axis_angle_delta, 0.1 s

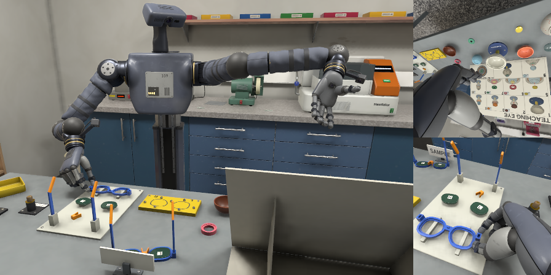R 574 -161 31, 10 49 -87, 98 -19 0, 7, tips 15 31 125, 15 63 126, 6 44 74, -10 40 66, -21 39 60. L 639 585 308, 99 -2 -15, 14 47 87, 96, tips 15 12 123, 21 -106 124, 4 -106 125, -13 -107 122, -28 -104 102. Base. Camera 1429 229 462, -96 -1 -29, -2 100 0

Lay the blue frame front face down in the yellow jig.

right position: 0.0 0.0 0.0; gripper: 0.0; thumb: 0.0 0.6 0.0; index: 0.1 -0.6 0.0; middle: 0.0 0.0 0.1; ring: 0.0 0.0 0.1; little: 0.0 0.0 0.1
left position: 0.0 0.0 0.0
base: 0.0 0.0 0.0
